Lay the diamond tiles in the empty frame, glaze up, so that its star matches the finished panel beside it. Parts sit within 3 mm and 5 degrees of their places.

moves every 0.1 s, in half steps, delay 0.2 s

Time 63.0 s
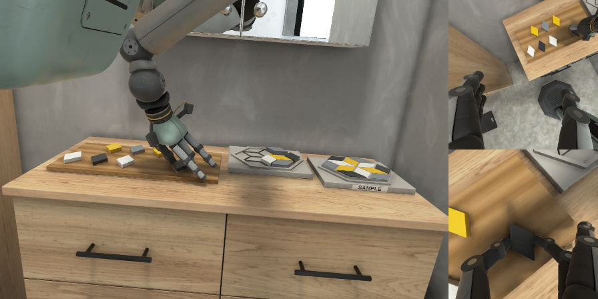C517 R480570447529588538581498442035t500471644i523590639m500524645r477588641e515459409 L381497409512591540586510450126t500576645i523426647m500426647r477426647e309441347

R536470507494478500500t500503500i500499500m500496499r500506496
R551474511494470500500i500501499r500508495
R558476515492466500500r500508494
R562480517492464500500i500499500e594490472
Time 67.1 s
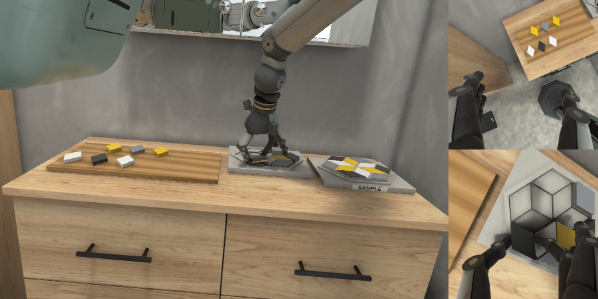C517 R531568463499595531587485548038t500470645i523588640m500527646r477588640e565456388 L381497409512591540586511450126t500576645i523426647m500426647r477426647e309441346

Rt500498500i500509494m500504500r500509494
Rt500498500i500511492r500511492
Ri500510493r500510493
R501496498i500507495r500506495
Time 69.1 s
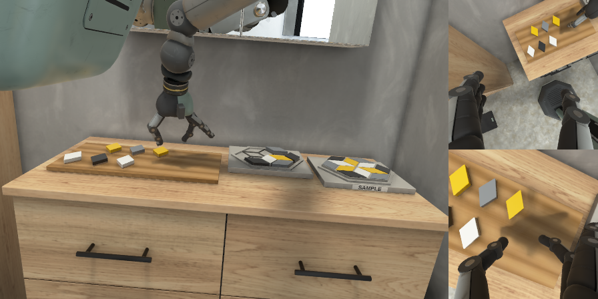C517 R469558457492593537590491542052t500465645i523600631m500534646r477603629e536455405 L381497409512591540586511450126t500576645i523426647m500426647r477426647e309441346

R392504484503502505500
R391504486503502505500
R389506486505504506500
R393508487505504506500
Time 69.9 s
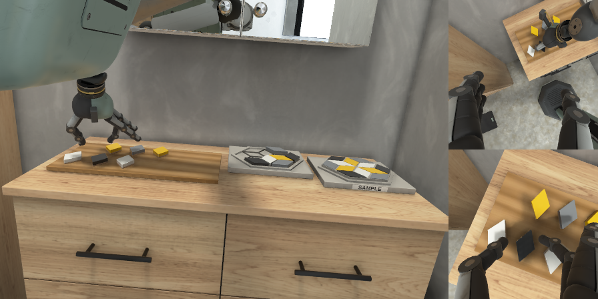C517 R418562452486590542592496538052t500465645i523600631m500534646r477603629e492465408 L381497409512591540586511450126t500576645i523426647m500426647r477426647e310441347

R476506495
hold
hold
hold
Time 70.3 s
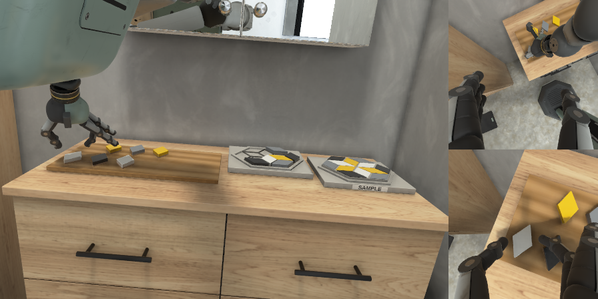C517 R408564450485589544593498537052t500465645i523600631m500534646r477603629e486467407 L381497409512591541586511450126t500576645i523426647m500426647r477426647e310441347

R502512494
R502526492
R502530492
R501526496t500502500i500502498m500499500
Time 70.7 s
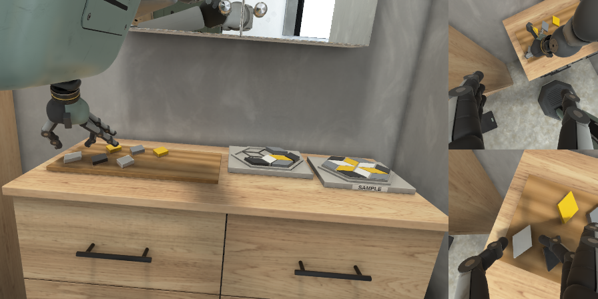C517 R409566450485589544593498537052t500465645i523600631m500534646r477603629e486469406 L381497409512591541586511450126t500576645i523426647m500426647r477426647e310441347

R503520497m500498500
R503512497t500505499i500501499m500492499r500497503
Rt500502500i500503497m500498500r500499500
R504504499t500505500m500496500
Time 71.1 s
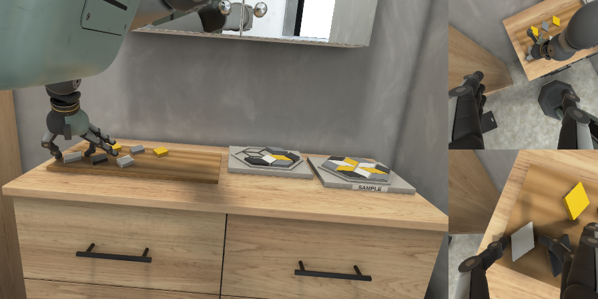C517 R408571449485589544593498537049t500466645i523600632m500533646r477603629e485472406 L381497409512591540586510450126t500576645i523426647m500426647r477426647e310441347

R504504499t500508501m500495501r500501499
Rt500511500m500491500
Rt500512500m500489500
Rt500503499i500503497m500497499r500502498
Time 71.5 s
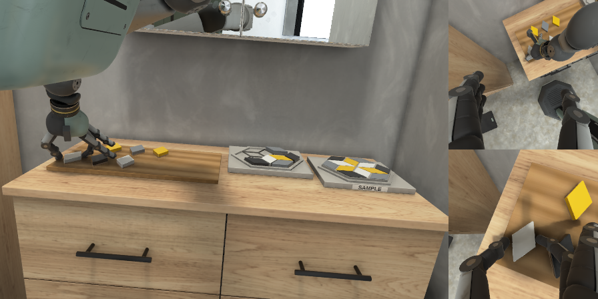C517 R408571449484588544593499537041t500469645i523599632m500528647r477599632e485472406 L381497409512591541586511450126t500576645i523426647m500426647r477426647e310441347

Rt500505498i500501499m500492497r500499500
Rt500508497i500498502m500487495r500496503
Ri500495504m500488496r500494505
R506494500t500510498i500494505m500489497r500495504
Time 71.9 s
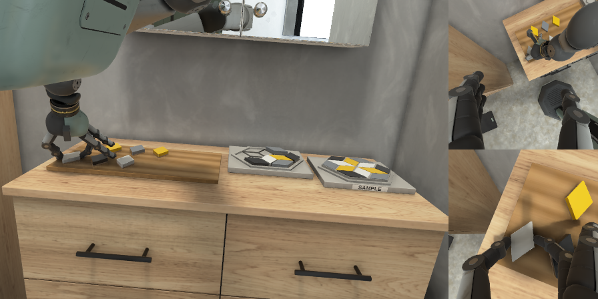C517 R408571449484588544593499537035t500470645i523598634m500524646r477597634e485472406 L381497409512591541586510450126t500576645i523426647m500426647r477426647e310441347

R506476500i500494504r500495504
R518464501501502498500t500509498i500495503m500491498r500496503
R544468507502508499500t500505499m500494499
R571474513503514497500t500504499i500503498m500495499r500500499
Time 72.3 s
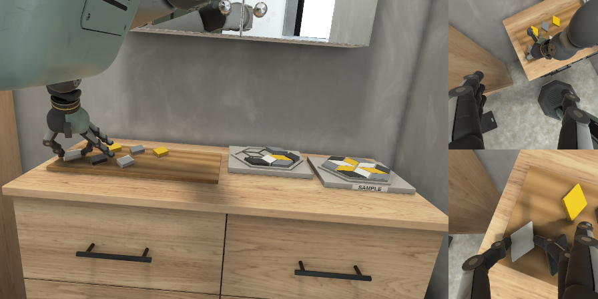C517 R410567450485589544593498536035t500472645i523589640m500524646r477591638e487469407 L381497410512591540586510450126t500576645i523426647m500426647r477426647e310441347

R594476520503518497500i500507496r500502498
R606480523503518497500i500508495r500503497
R608486522503520497500
R606486523503520497500
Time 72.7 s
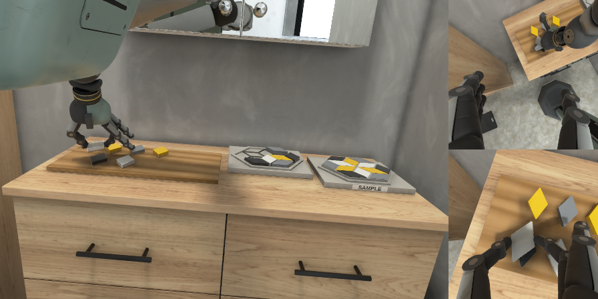C517 R429563454493588547597495525036t500472645i523591639m500525647r477588640e500465409 L381497409512591541586510450126t500576645i523426647m500426647r477426647e310441347

R606488523503520497500
R608490522504520495500
R606492521504520495500
R608492524501520496500e554484495
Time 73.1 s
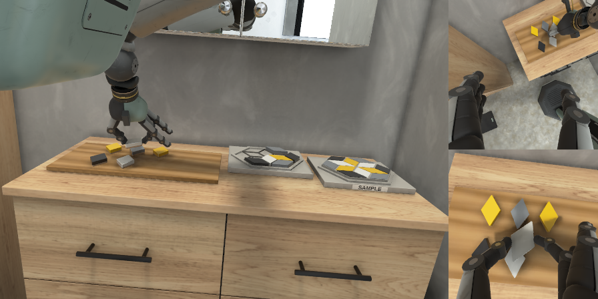C517 R452561460502587550599492509036t500472645i523593637m500525647r477588640e515462409 L381497409512591540586510450126t500576645i523426647m500426647r477426647e309441346

R608494524501520496500
R608494524504520495500
R608496524504522495500
R608494524501522496500
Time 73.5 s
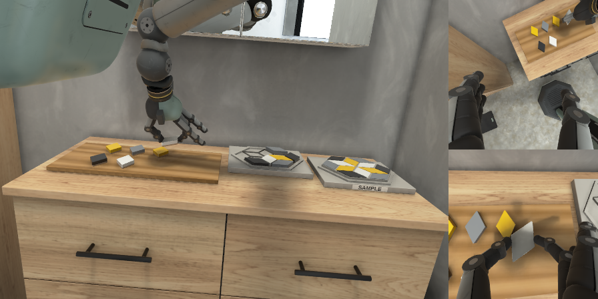C517 R476559465513585550599488494036t500472645i523593637m500525647r477588640e527459408 L381497409512591540586510450126t500576645i523426647m500426647r477426647e309441346

R608496524501520496500
R608498524502520494500
R608500524502520494500
R608500524502520494500
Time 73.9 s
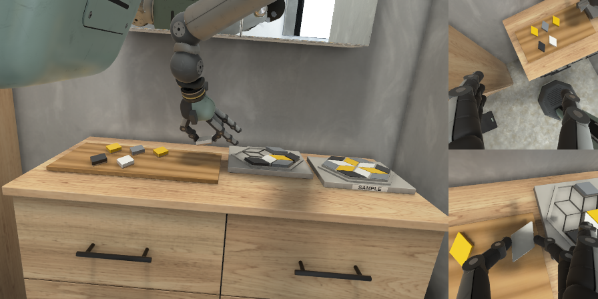C517 R500559471524584548596485478036t500472645i523593637m500525647r477588640e538459404 L381497409512591540586510450126t500576645i523426647m500426647r477426647e309441346

R608500524502520494500
R606500523501520496500
R608502524501520496500
R602504522502520494500
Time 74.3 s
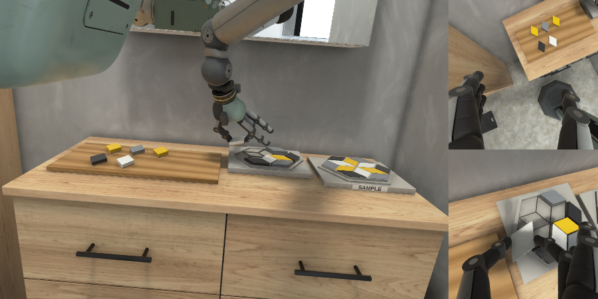C517 R524559477534583544591482463036t500472645i523593637m500525647r477588640e545460401 L381497409512591541586510450126t500576645i523426647m500426647r477426647e309441346

R598506521502520494500
R582506518501518496500
R561506514501514496500
R538508507501510496500r500506496
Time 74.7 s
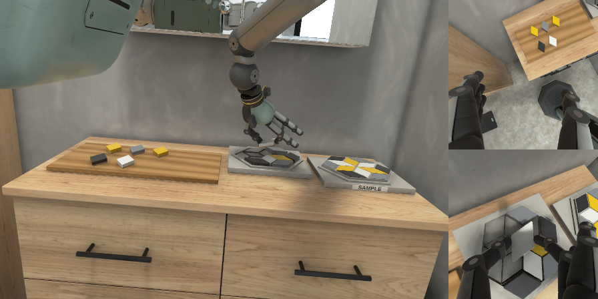C517 R545561482543581539584479450036t500472645i523593637m500525647r477588640e548462400 L381497409512591541586511450126t500576645i523426647m500426647r477426647e309441346

R515514500
R502512499
hold
hold
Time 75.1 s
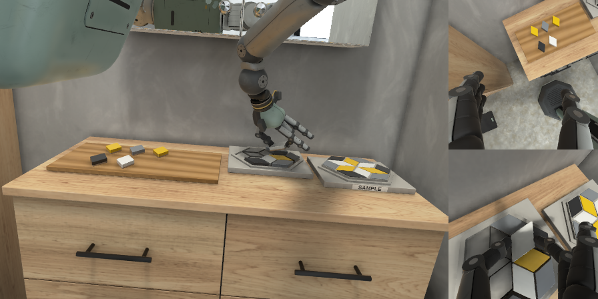C517 R550564483546581537582478447036t500472645i523593637m500525647r477593637e546465401 L381497409512591540586511450126t500576645i523426647m500426647r477426647e309441346

hold
hold
hold
R499498496
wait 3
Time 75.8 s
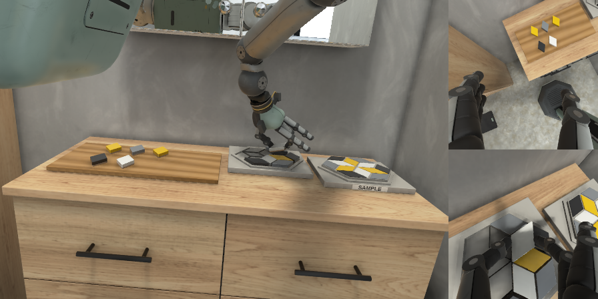C517 R550564483546580537582478447036t500472645i523593637m500525647r477594637e546465401 L381497409512591540586511450126t500576645i523426647m500426647r477426647e309441346

R501502498
R500506500
R502512501
R502514501
R502514499
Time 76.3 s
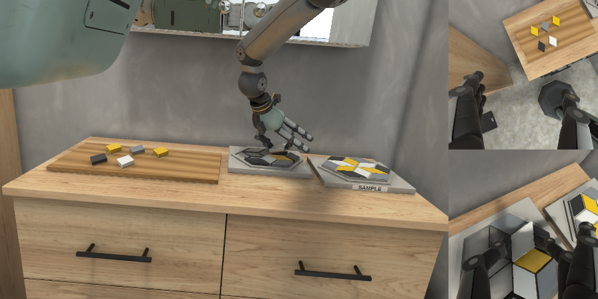C517 R550566483546580537582478447036t500472645i523593637m500525647r477594637e546466401 L381497409512591541586511450126t500576645i523426647m500426647r477426647e309441346

R501510496
R495504494
R492500493
hold
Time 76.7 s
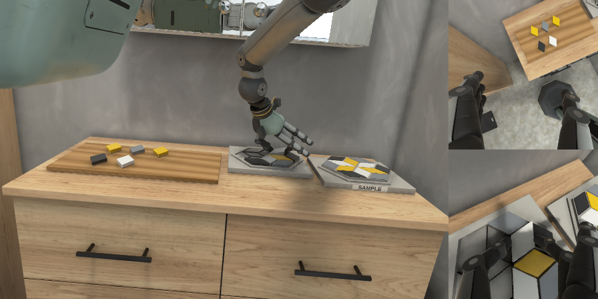C517 R550568483546580537582478447036t500472645i523593637m500525647r477594637e545468401 L381497409512591540586511450126t500576645i523426647m500426647r477426647e309441346

hold
hold
Rt500502500m500497499
Rt500501500m500499500
Rt500499500m500501500
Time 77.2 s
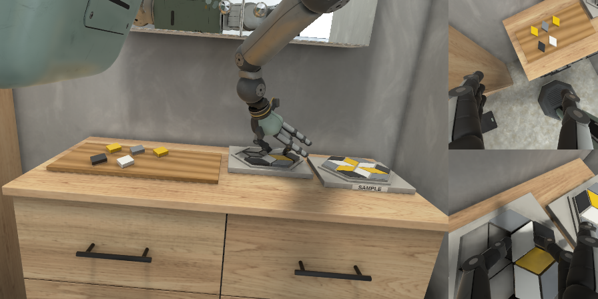C517 R549568483546580537582478447036t500472645i523593637m500525647r477594637e545468401 L381497409512591540586511450126t500576645i523426647m500426647r477426647e309441346

hold
Rt500499500m500501500
Rt500498500m500501500
Rt500497500i500503498m500504500r500503498
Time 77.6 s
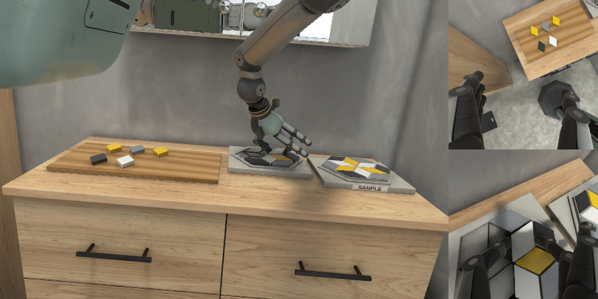C517 R549568483546580537582478447038t500470645i523593637m500527647r477594637e545468401 L381497409512591540586511450126t500576645i523426647m500426647r477426647e309441346

Rt500498500i500506495r500506495
Ri500506495r500505496
Rr500506494
R499490498r500504497
R499476498i500504497r500504496
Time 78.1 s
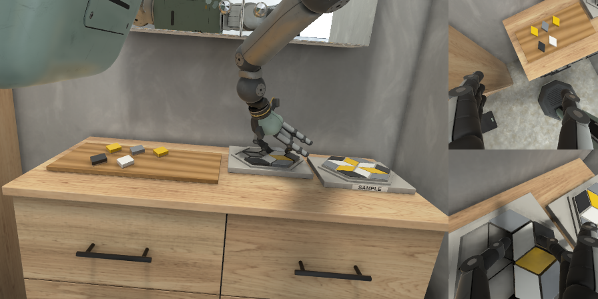C517 R549568483546580537582478447044t500469645i523597634m500530647r477597634e545468401 L381497409512591540586511450126t500576645i523426647m500426647r477426647e309441346

R487470496501494502500t500496500m500503500
R462470493501486504500i500504496m500504500r500503497
R438474490501478504500i500503497m500503500e504472499
R418478488498470506500
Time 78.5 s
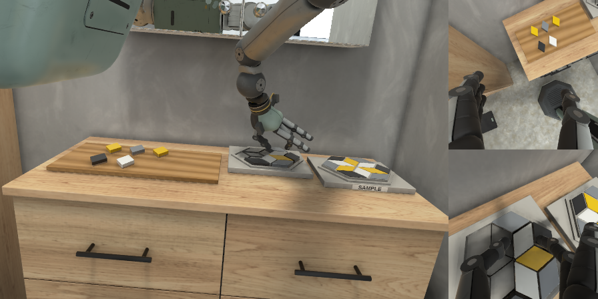C517 R547564483544581539584479449046t500467645i523600632m500531647r477601630e547464400 L381497409512591540586511450126t500576645i523426647m500426647r477426647e309441346

R406482486498466508500
R402486485498464508500
R404490486498464508500
R403492488498464508500
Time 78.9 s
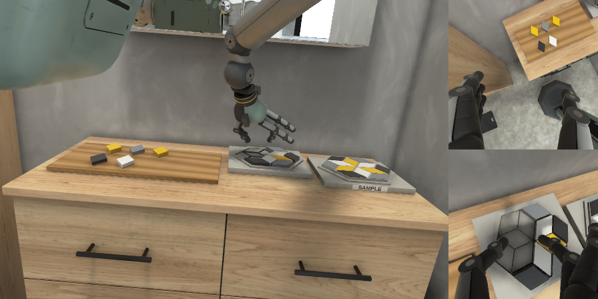C517 R528560481530583547594483470051t500465645i523602629m500533647r477602629e548458400 L381497409512591541586511450126t500576645i523426647m500426647r477426647e309441346

R403496488498464508500
R403496488496464507500
R403498488496466507500
R402500487496464507500
